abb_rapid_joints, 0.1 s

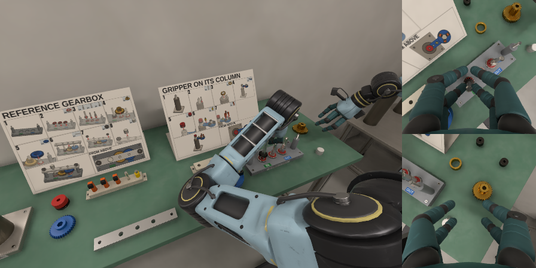R joints 53 88 -64 127 -102 53 -82, 448 -285 109, 41 26 -88, 54 -84 0, 46, tips 19 -32 131, 19 31 131, -19 31 131, -19 -31 131. L joints 47 24 -56 118 -137 93 -59, 450 -2 128, 36 -30 -88, -64 -76 -1, 3, tips 19 10 131, 19 -9 131, -19 -11 132, -19 11 132. Torso joints 656. Base. Camera 71 406 588, 70 -27 -66, -38 -93 -3
T_ROB_R: MoveAbsJ [52.9,87.8,-64.5,126.8,-102.3,53.0,-81.9], vmax, fine, tool0;
T_ROB_R: g_MoveTo 46.5;
T_ROB_R: Set_thumb [18.6,-31.5,130.8];
T_ROB_R: Set_index [18.6,31.2,131.0];
T_ROB_R: Set_middle [-18.6,31.3,130.8];
T_ROB_R: Set_ring [-18.6,-31.3,130.9];
T_ROB_L: MoveAbsJ [47.5,24.3,-56.5,118.4,-137.0,93.0,-59.5], vmax, fine, tool0;
T_ROB_L: g_MoveTo 3.0;
T_ROB_L: Set_thumb [18.6,9.7,130.8];
T_ROB_L: Set_index [18.6,-9.5,131.2];
T_ROB_L: Set_middle [-18.6,-11.2,131.7];
T_ROB_L: Set_ring [-18.6,11.2,131.7];
Set_torso [655.8];
Set_base [0.0,0.0,0.0];

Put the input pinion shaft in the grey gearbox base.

T_ROB_R: g_MoveTo 46.4;
T_ROB_R: Set_thumb [18.6,-31.1,130.9];
T_ROB_R: Set_index [18.6,31.4,131.0];
T_ROB_R: Set_middle [-18.6,31.6,130.8];
T_ROB_R: Set_ring [-18.6,-31.6,130.9];
T_ROB_L: MoveAbsJ [46.7,24.6,-57.2,117.9,-137.7,91.8,-59.7], vmax, fine, tool0;
T_ROB_L: g_MoveTo 3.3;
T_ROB_L: Set_thumb [18.6,9.9,130.9];
T_ROB_L: Set_index [18.6,-10.1,130.7];
T_ROB_L: Set_middle [-18.6,7.9,122.7];
T_ROB_L: Set_ring [-18.6,-7.6,122.9];
Set_base [0.1,0.2,0.0];
